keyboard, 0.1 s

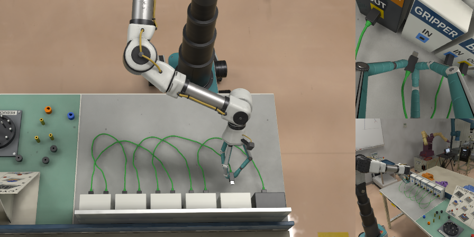R 254 1685 544, -4 81 -58, -100 -4 1, 7, tips 0 -21 197, 5 2 199, -1 3 199. Base. Camera 1753, 4 91 41, 100 -4 0

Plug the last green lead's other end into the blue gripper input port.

> f3 s7 e1 z57
